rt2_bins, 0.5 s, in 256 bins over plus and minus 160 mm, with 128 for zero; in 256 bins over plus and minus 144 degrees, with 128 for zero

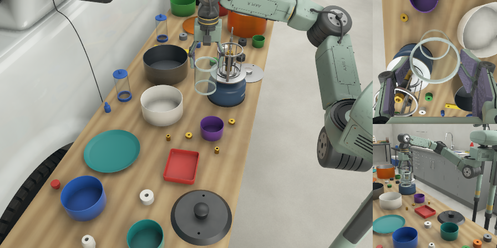R 737 -22 225, 1 0 -100, 73 68 0, 79. Base. Camera 108 636 847, 52 -47 -71, -68 -74 -1

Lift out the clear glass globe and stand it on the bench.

0 122 133 52 128 128 123 95 128 128 128
